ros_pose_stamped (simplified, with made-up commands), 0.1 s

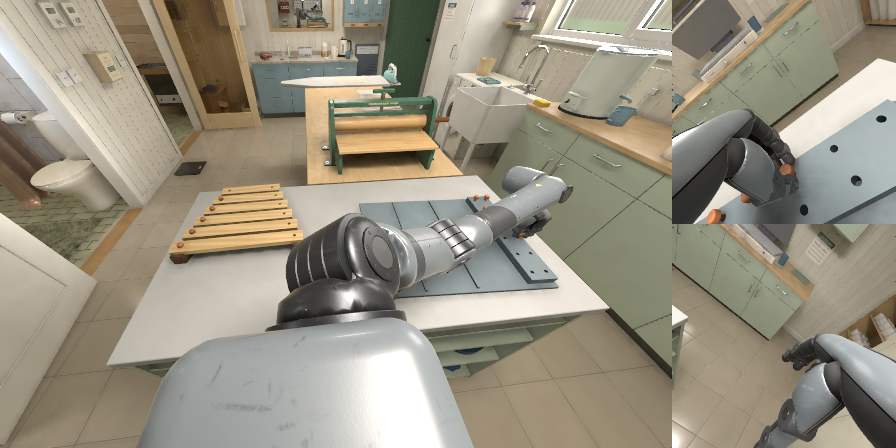R 586 -68 339, 0 0 -100, 100 0 0, 96, tips 17 -13 122, 29 106 123, 6 107 125, -18 107 121. L 716 500 56, 1 -1 -100, -100 1 -1, 11, tips 17 -32 124, 25 -59 125, 6 -59 125, -13 -40 66. Base. Head 83 45. Camera 60 81 588, 8 71 -70, 99 -12 0
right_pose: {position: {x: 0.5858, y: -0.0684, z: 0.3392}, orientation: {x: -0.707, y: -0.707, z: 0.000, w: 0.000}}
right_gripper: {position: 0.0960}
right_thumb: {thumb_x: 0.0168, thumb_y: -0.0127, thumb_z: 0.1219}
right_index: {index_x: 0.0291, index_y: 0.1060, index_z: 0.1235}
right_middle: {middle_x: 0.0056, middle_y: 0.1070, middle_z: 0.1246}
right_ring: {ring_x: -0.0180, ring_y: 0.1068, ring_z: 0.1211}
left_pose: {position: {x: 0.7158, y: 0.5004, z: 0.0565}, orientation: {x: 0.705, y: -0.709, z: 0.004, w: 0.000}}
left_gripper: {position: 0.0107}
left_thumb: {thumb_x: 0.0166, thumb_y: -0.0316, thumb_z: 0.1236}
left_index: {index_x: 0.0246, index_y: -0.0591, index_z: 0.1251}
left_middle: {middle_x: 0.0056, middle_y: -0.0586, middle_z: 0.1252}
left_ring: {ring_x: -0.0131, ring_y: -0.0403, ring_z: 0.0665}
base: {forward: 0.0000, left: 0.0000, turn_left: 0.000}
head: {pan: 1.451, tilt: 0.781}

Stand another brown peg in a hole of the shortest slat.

right_pose: {position: {x: 0.5857, y: -0.0682, z: 0.3392}, orientation: {x: -0.707, y: -0.707, z: 0.000, w: 0.000}}
left_pose: {position: {x: 0.7154, y: 0.5006, z: 0.0560}, orientation: {x: 0.705, y: -0.709, z: 0.004, w: 0.001}}
left_gripper: {position: 0.0000}
left_thumb: {thumb_x: 0.0186, thumb_y: -0.0506, thumb_z: 0.1166}
left_index: {index_x: 0.0236, index_y: -0.0511, index_z: 0.1211}
left_middle: {middle_x: 0.0056, middle_y: -0.0506, middle_z: 0.1202}
left_ring: {ring_x: -0.0131, ring_y: -0.0403, ring_z: 0.0635}
